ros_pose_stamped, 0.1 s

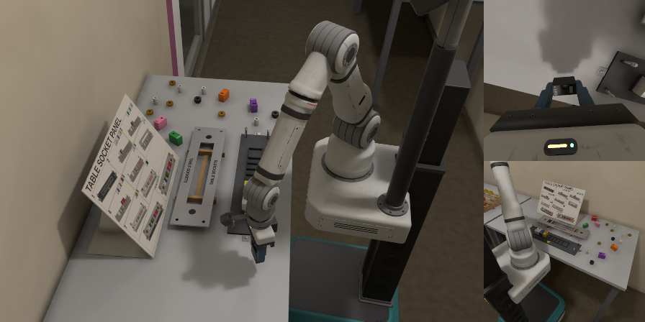R 281 377 75, 0 0 -100, 47 -88 0, 44. Base. Camera 179 1176 1145, 14 -72 -68, -98 -20 1
pose: {position: {x: 0.2810, y: 0.3774, z: 0.0746}, orientation: {x: -0.970, y: -0.245, z: -0.001, w: 0.002}}
gripper: {position: 0.0435}
base: {forward: 0.0000, left: 0.0000, turn_left: 0.000}

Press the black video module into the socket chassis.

pose: {position: {x: 0.2963, y: 0.3145, z: 0.0914}, orientation: {x: -0.933, y: -0.361, z: 0.000, w: 0.000}}
gripper: {position: 0.0335}
base: {forward: 0.0002, left: 0.0000, turn_left: 0.000}
